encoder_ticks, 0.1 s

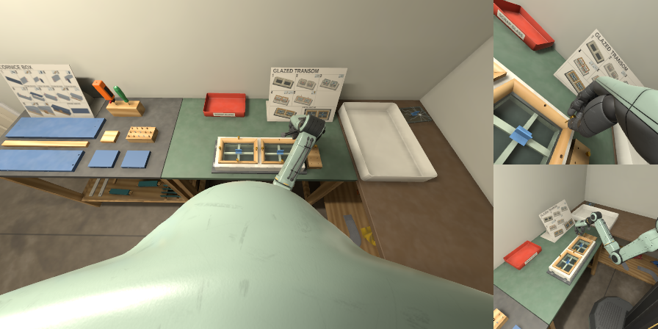R joints 30 20 104 14 -85 -28, 631 -245 133, 6 -12 -99, 100 0 6, 1, tips 19 45 148, 31 66 150, 8 64 150, -13 50 70. Torso joints 693. Base. Head 0 62. Camera 95 0 814, 47 0 -88, 0 -100 0
2385,2270,3234,2205,1083,1726,1,19,45,148,31,66,150,8,64,150,-13,50,70,693,0,0,2048,2048,2753

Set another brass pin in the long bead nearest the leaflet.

2331,2262,3248,2187,1080,1779,1,20,50,147,30,63,149,8,62,149,-13,50,69,693,0,0,2048,2048,2753
